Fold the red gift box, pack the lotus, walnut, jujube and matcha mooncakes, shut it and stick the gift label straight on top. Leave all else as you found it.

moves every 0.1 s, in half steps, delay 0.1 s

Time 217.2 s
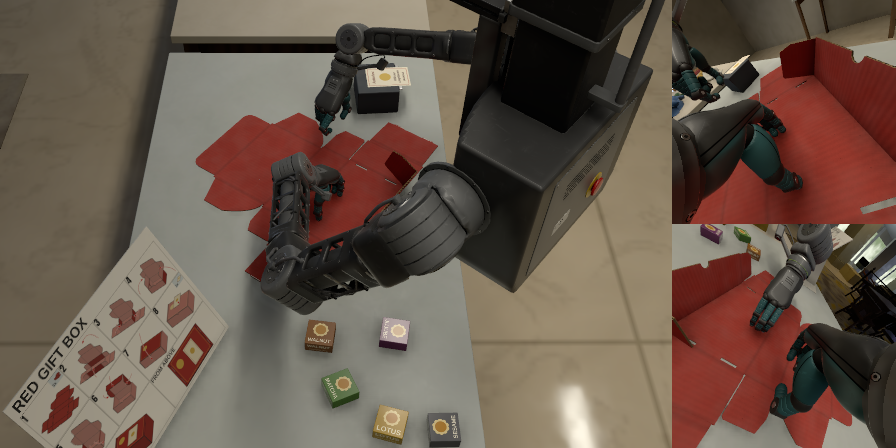C551 R500835600504600506442507419026t516519606i517575608m506544574r490540566e589764585 L497852554506600499450502413075t515497624i521409625m504407625r488408622e483783448

R502506489
R502506489 Lt499505500m501511500
Lm501511500
hold
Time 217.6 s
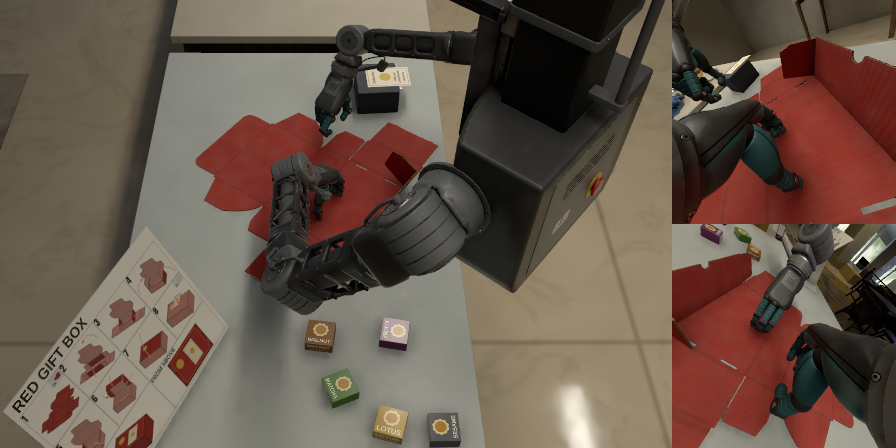C551 R500835599504600506442507419026t516519606i517575608m506544574r490540566e590764585 L497852554506600499450502413073t515497624i521409625m505409625r488408622e483783447

hold
R501498493 Lt499504499
R501478493 Lm500507501
R503464497
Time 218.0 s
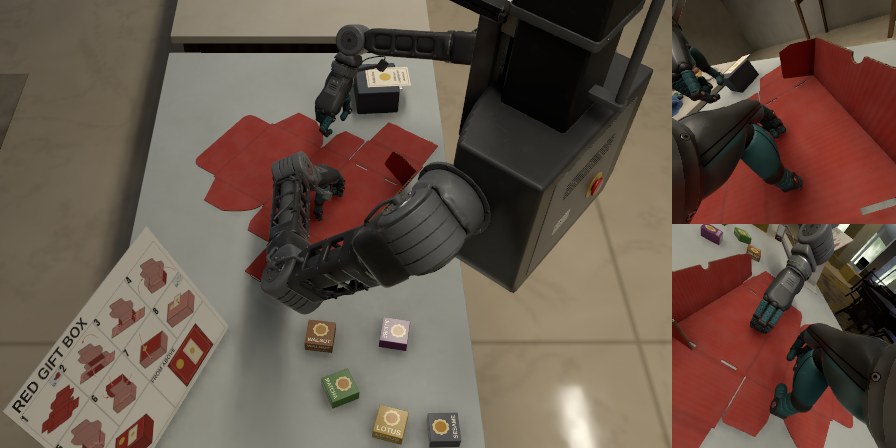C551 R501835599504600506442507419026t516519606i517575608m506544574r490540566e590764585 L497852554506600499450502413073t515498624i521409625m505411625r488408622e483783448

R512486511493512504500 Lt500504500
R522526526486524509500 Lm500507501
R535562541481538515500
R542578552480546522500 Lm500506501
